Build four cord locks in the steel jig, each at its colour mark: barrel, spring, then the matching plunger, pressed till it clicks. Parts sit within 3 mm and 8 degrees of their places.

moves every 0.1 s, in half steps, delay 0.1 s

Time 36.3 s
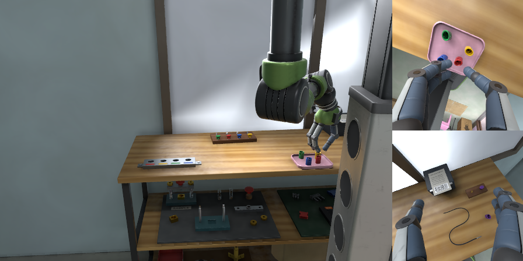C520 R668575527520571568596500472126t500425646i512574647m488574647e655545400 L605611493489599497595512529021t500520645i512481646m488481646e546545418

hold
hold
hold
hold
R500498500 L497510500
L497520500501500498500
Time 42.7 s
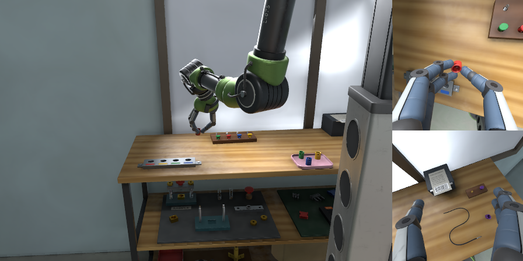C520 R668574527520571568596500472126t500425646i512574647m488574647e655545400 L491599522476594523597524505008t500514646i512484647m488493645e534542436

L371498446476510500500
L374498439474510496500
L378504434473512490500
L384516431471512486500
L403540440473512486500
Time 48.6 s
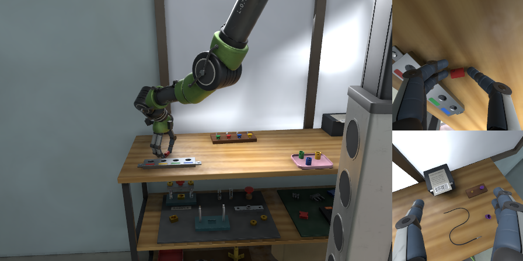C520 R668574527520571568596500472126t500425646i512574647m488574647e655545400 L465620521500600500560500580035t500527645i512474646m488475646e511532451

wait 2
Lt500497500i500503500m500503500
Lt500495500i500504500m500505500
Lt500495500i500504500
L501498498t500495500i500504500m500505500
Lt500495500i500504500m500505500
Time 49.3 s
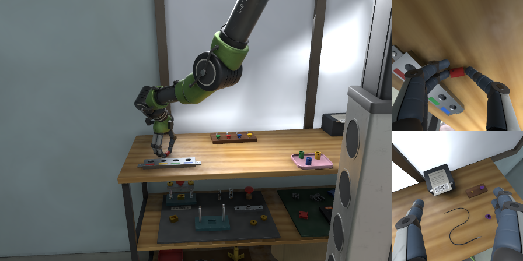C520 R668574527520571568596500472126t500425646i512574647m488574647e655545400 L465620521500600500560500580025t500521645i512478646m488480646e512532451

Lt500495500i500504500m500505500
Lt500495500i500504500m500505500
Lt500500499i500504500m500501500
Lt500501500i500504501
Li500504501
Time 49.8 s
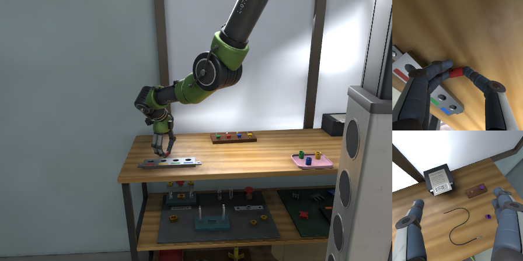C520 R668574527520571568596500472126t500425646i512574647m488574647e655545400 L465620521500600500560500580018t500518645i512484646m488482647e512532451

Li500505500
Li500506500
Li500506500
Li500506500
Li500506500
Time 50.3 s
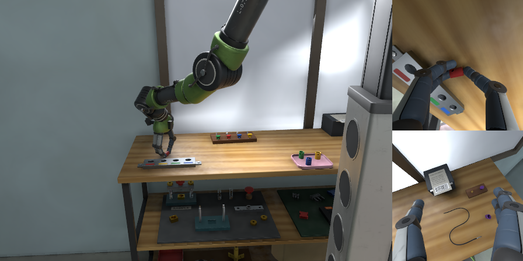C520 R668574527520571568596500472126t500425646i512574647m488574647e655545400 L465620521500600500560500580016t500519646i512491647m488483647e512532451

Lt500497499i500501499m500502499
hold
Lt500497499i500499499m500503499
hold
hold
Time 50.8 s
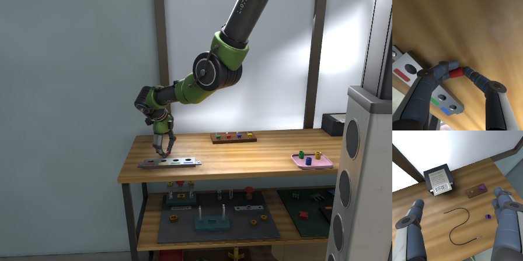C520 R668574527520571568596500472126t500425646i512574647m488574647e655545400 L465620521500600500560500580013t500518645i512493646m488483647e512532451

L501496498500488500500
L501494496500476500500
L501496496500466500500
L501496496502460501500
L501498496502456501500
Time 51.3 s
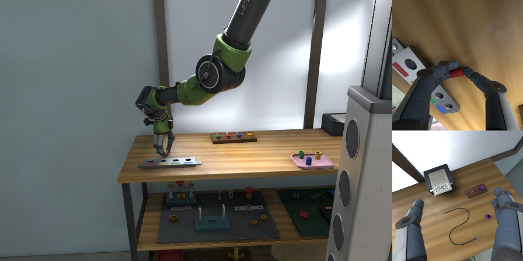C520 R668574527520571568596500472126t500425646i512574647m488574647e655545400 L465620521500600500543500590013t500518645i512493646m488483647e514534448

L501498496502454501500
L501498496500454500500
L502498497500454500500
L502496497500454500500
L501498496502454501500
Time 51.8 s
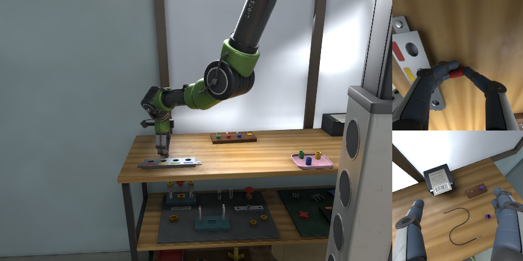C520 R668574527520571568596500472126t500425646i512574647m488574647e655545400 L465620521500600500514500599013t500518645i512493646m488483647e520537444

L501498496502454501500
L501498496502454501500
L502498497500454500500
L502496497500456500500
L502500497500460500500
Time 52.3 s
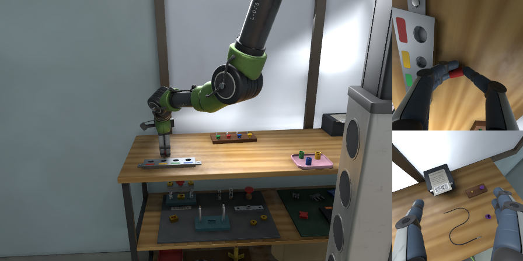C520 R668574527520571568596500472126t500425646i512574647m488574647e655545400 L465620520500600500477500597013t500518645i512493646m488483647e524539441

L502500497502468501500
L501500498502478501500
hold
hold
hold
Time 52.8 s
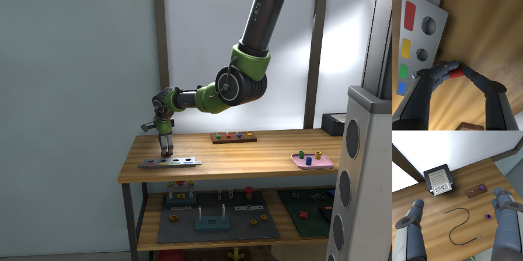C520 R668574527520571568596500472126t500425646i512574647m488574647e655545400 L465620520500600501465499594013t500518645i512493646m488483647e526540440

hold
Lt500499500m500501500
Lt500501500m500501500
Lt500502500i500498500m500498500
Lt500503500i500497500m500497500
Lt500504500i500495500m500496500
Lt500508500i500487500m500492500
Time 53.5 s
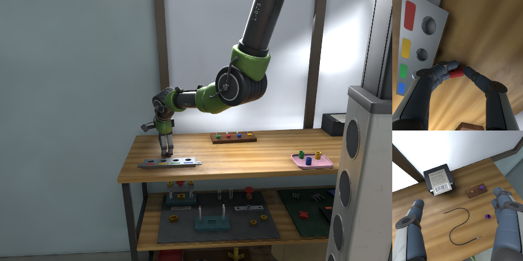C520 R668574527520571568596500472126t500425646i512574647m488574647e655545400 L465620520500600501465499594019t500521645i512491646m488480647e526540440

Lt500506500i500484501m500494500
Lt500503500m500496500
hold
hold
hold
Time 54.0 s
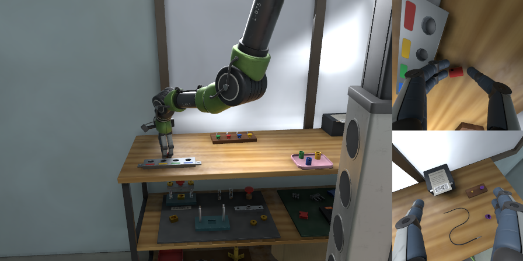C520 R668574527520571568596500472126t500425646i512574647m488574647e655545400 L465620520500600501465499594034t500526645i512475647m488474647e526540440

hold
L501476496t500499500i500501500m500501500
L502456497497502500500t500498500i500502500m500502500
L502446497494510505500t500497500i500504500m500504500
L504452498489522509500t500498500i500502500m500502500
L506466499485532514500t500498500i500502500m500502500
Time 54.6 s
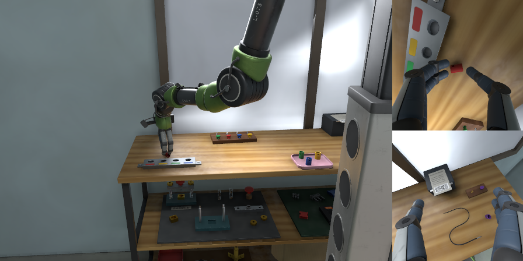C520 R668574527520571568596500472126t500425646i512574647m488574647e655545400 L465614520498600499468501595030t500524645i512478647m488477647e527540439

L506478499484538518500i500502500m500502500
L506488499483540520500
L507494497484540523500t500498500
L508498496485540524500t500499500i500500499
L508498496487540525500i500499500
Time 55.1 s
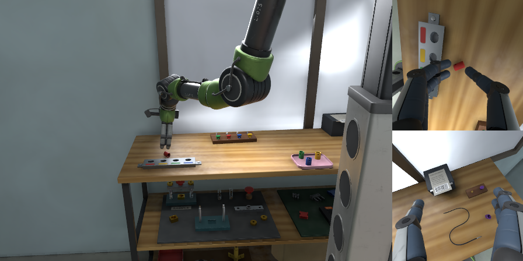C520 R668574527520571568596500472126t500425646i512574647m488574647e655545400 L466611519483598489495510599026t500522645i512480647m488479647e529540440

L508498496490540525500i500499500
L506498495491540526500
L508500496493540527500
L506500495496540526500
L506500495497540528500
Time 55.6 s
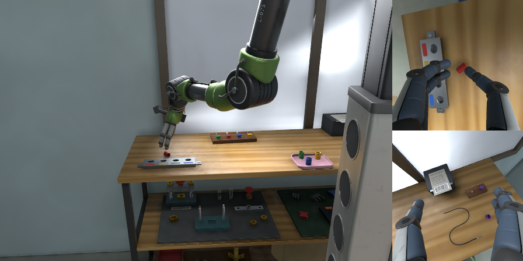C520 R668574527520571568596500472126t500425646i512574647m488574647e655545400 L467611519461592491521519596026t500522645i512479647m488479647e533542436

L506500495500540527500
L507500493502542528500
L506500495505542528500
L507500493505540528500
L505500494507540527500
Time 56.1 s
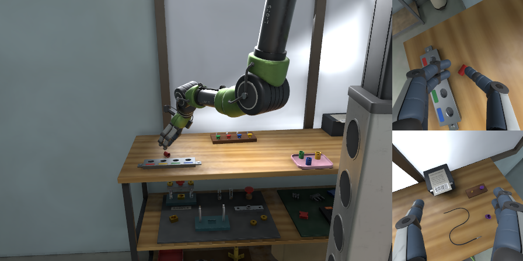C520 R668574527520571568596500472126t500425646i512574647m488574647e655545400 L468611519443582506545525586026t500522645i512479647m488479647e538544428

L505500494508540526500
L503500492511540525500
L503500492512540524500
L503500492514540525500
L503500492515542523500
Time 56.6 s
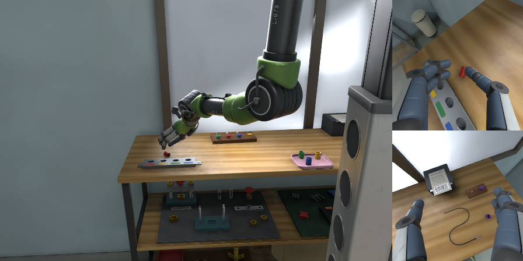C520 R668574527520571568596500472126t500425646i512574647m488574647e655545400 L468611518434567532565530570026t500522645i512479647m488479647e543545420

L503502492518542523500
L503502492519542521500
L503504492520540520500
L503506492520538517500
L502508494519536514500
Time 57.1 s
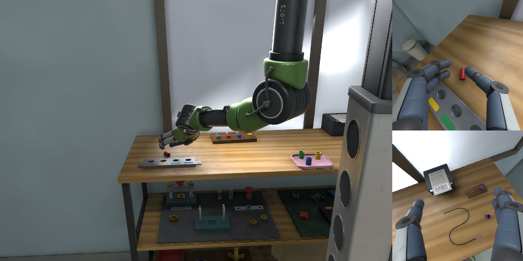C520 R668574527520571568596500472126t500425646i512574647m488574647e655545400 L469611517438553557577532555026t500522645i512479647m488479647e545545417

L501516496516526512500
L500522497510516507500
L500520497505508504500
hold
L501502498
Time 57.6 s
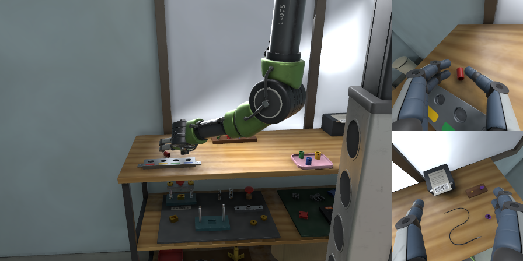C520 R668574527520571568596500472126t500425646i512574647m488574647e655545400 L469615517444544571583532545026t500522645i512479647m488479647e543545420

hold
hold
L500510500
L500522503
L500530503
L500528500
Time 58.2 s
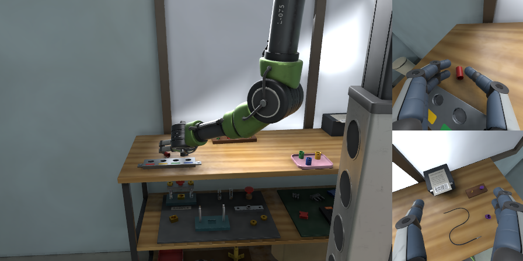C520 R668574527520571568596500472126t500425646i512574647m488574647e655545400 L469618518445544571583532545026t500522645i512479647m488479647e541545421

L501518498
hold
hold
hold
Lt500496500i500505500m500505500
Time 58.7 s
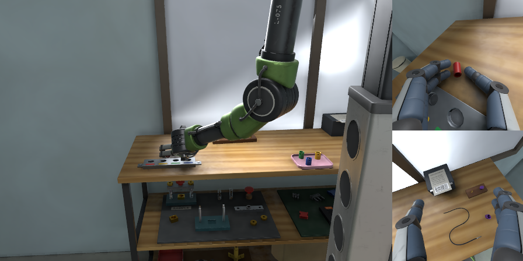C520 R668574527520571568596500472126t500425646i512574647m488574647e655545400 L469620518445544571583532545024t500521645i512480647m488480647e540544422

L500502497
Lt500496500i500505500m500505500
Lt500496500i500505500m500506500
Lt500496500i500505500m500505500
Lt500496500i500505500m500506500
Lt500501500i500505500m500501499
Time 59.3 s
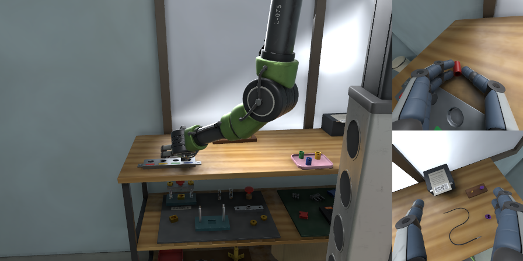C520 R668574527520571568596500472126t500425646i512574647m488574647e655545400 L469621518445544571583532545011t500515645i512487647m488486647e540544422

Lt500501500i500505500m500501499
Li500505500
Li500505500
Lt500499499i500501499m500502499
L501498498i500500499
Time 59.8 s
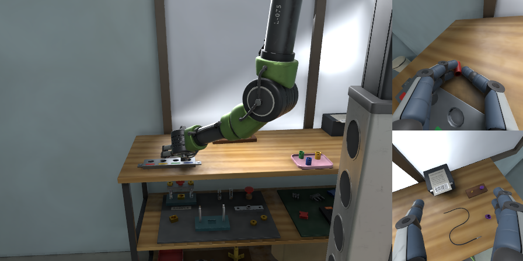C520 R668574527520571568596500472126t500425646i512574647m488574647e655545400 L469621518445544571583532545009t500516645i512492647m488487647e540544422

hold
Lt500498500m500501500
hold
hold
L501478498
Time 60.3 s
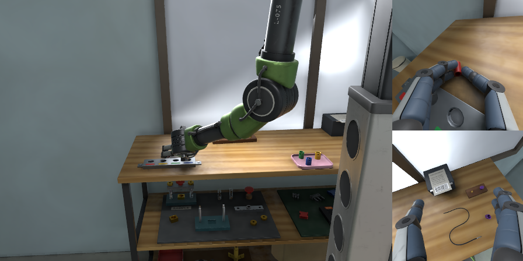C520 R668574527520571568596500472126t500425646i512574647m488574647e655545400 L469621518445544571583532545009t500515645i512492646m488487647e540545422

L501456498500502500500
L500444500497512498500i500501500m500502499
L498446499491524496500
L496460499485536494500
L495474496482542494500
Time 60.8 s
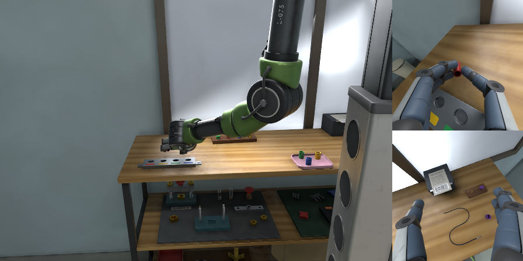C520 R668574527520571568596500472126t500425646i512574647m488574647e655545400 L469612518451547574587532537008t500515645i512493646m488487647e541545421

L494486498480544493500
L495492496479544495500
L496494499480544498500
L496494499480544498500
L497494500480544498500
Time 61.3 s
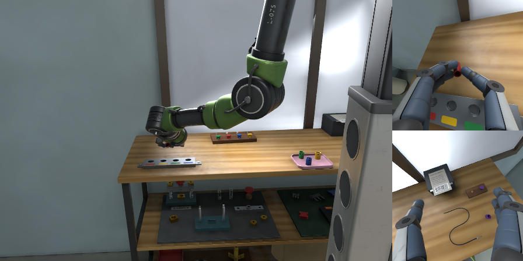C520 R668574527520571568596500472126t500425646i512574647m488574647e655545400 L469610518478559578595532503008t500515645i512493646m488487646e530543428

L497494500478544499500
L497496500479546502500
L497496500480546503500
L497496500479546505500
L499496502479544505500
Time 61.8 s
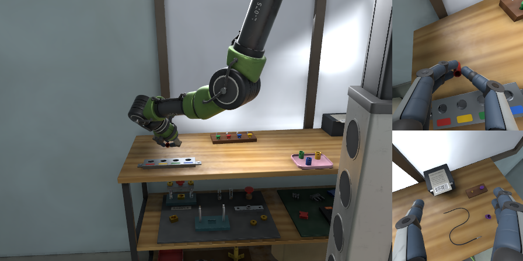C520 R668574527520571568596500472126t500425646i512574647m488574647e655545400 L469610518504571570588531464008t500515645i512493646m488487646e517538437

L499496502480544508500
L499496502480544508500
L499496502481544509500
L499496502481546509500
L502496501482546512500
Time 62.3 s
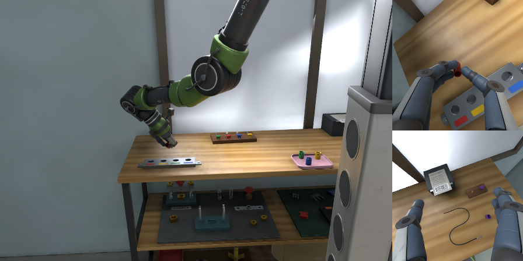C520 R668574527520571568596500472126t500425646i512574647m488574647e655545400 L469610519519580557572528436008t500515645i512493646m488487646e508531448

L500494503483544513500
L502496501485544514500
L500496503485544514500
L502496501484546516500
L500496503486544517500
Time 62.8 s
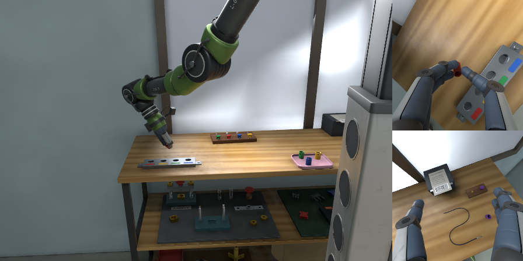C520 R668574527520571568596500472126t500425646i512574647m488574647e655545400 L469610519528589537541524412008t500515645i512493646m488487646e504525458

L502496501487544518500
L502496501490544517500
L503496500492544519500
L503496500492546519500
L503498500490546520500
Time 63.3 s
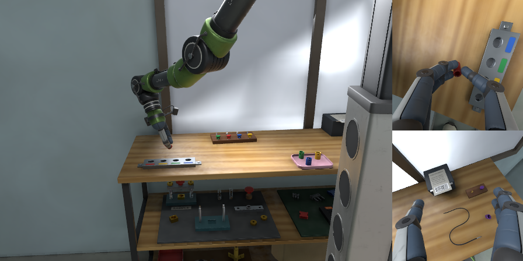C520 R668574527520571568596500472126t500425646i512574647m488574647e655545400 L469610519526594522510520403008t500515645i512493646m488487646e506523463

L503498502493544520500
L504498501495544521500
L503496500496544522500
L503496500498544520500
L503496500498544520500
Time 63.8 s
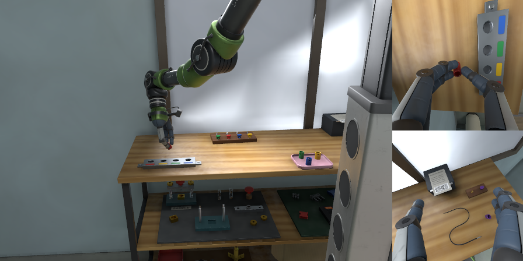C520 R668574527520571568596500472126t500425646i512574647m488574647e655545400 L469610519517598511475515404008t500515645i512493646m488487646e513526463

L504498501500544520500
L504498498502544521500
L504498498504546522500
L504498498504546522500
L504498498505544521500
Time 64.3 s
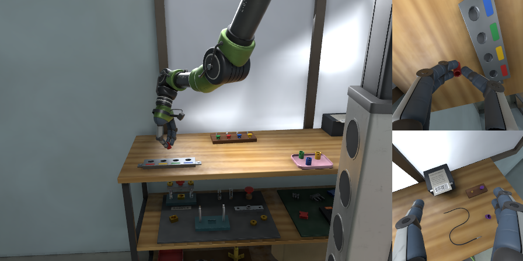C520 R668574527520571568596500472126t500425646i512574647m488574647e655545400 L469610520503600508441508420008t500515645i512493646m488487646e521532457

L503498500506544519500
L503498500508544520500
L504498498509544519500
L502498497510544520500
L502498497512544518500
